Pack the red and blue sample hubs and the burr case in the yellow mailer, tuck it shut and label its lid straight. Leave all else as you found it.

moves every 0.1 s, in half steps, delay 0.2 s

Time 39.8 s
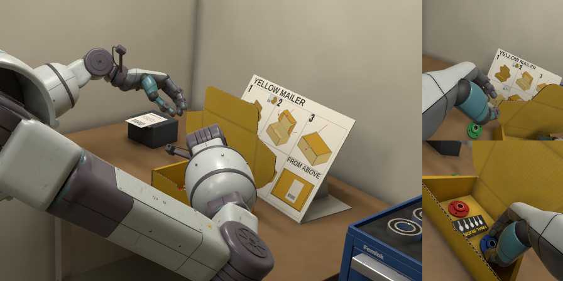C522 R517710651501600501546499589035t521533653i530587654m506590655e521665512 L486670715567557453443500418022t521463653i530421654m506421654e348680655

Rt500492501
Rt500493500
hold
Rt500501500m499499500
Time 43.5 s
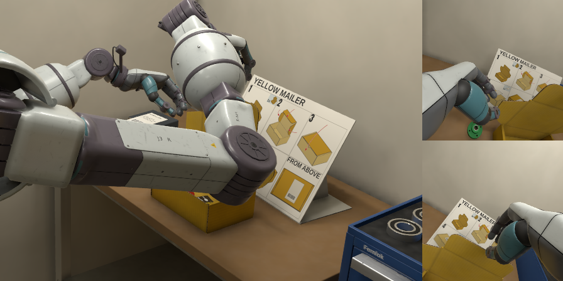C522 R521634677523595520572469562017t521539653i530577655m506577654e521635546 L486670715567557453443500418022t521463653i530421654m506421654e348680655

R502538501t500505499i500497500m500498500
R502540501t499500500i500499500m500499500
R500530500t500499500m500499500
Ri500501500
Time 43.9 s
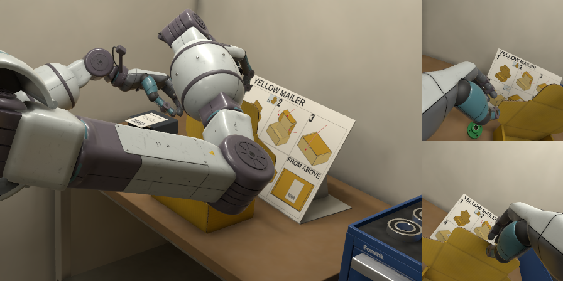C522 R521641677523595520572469562013t522542653i530575654m506576654e521638545 L486670715567557453443500418022t521463653i530421654m506421654e348680655

Ri500501500
R500500500
Rt500503500i500497500m500497500
Rt500504500i500496500m500495500
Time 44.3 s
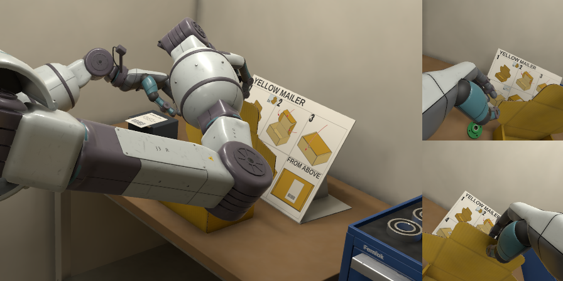C522 R521645677523595520572469562013t521542653i530574654m506575654e520641545 L486670715567557453443500418022t521463653i530421654m506421654e348680655

Rt500504500i500496500
Rt500504500i500495500m500495500
Rt500504500i500495500m500495500
Rt500504500i500495500m500495500
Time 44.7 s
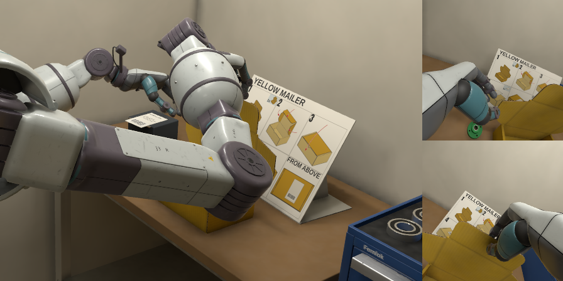C522 R521645677523595520572469562005t522545653i530571654m506571654e520641545 L486670715567557453443500418022t521463653i530421654m506421654e348680655

Rt500503499i500498499m500499499
Rt501512496i500493497m500497498
Rt502520492i499488495m500495497
Rt502522491i499486494m500493496
